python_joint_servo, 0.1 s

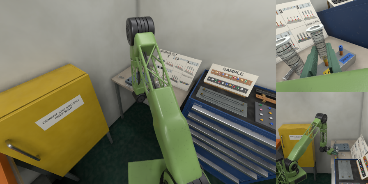R joints -12 53 132 -95 86 5, 700 -104 94, 30 -95 -8, -95 -30 0, 23. Torso joints 617. Base. Head -5 44. Camera 21 187 742, 72 -6 -69, -9 -100 0
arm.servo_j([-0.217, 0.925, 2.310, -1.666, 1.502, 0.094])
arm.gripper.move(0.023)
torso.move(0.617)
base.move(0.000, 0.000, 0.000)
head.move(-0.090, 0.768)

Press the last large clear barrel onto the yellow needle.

arm.servo_j([-0.217, 0.921, 2.312, -1.667, 1.490, 0.089])
arm.gripper.move(0.000)
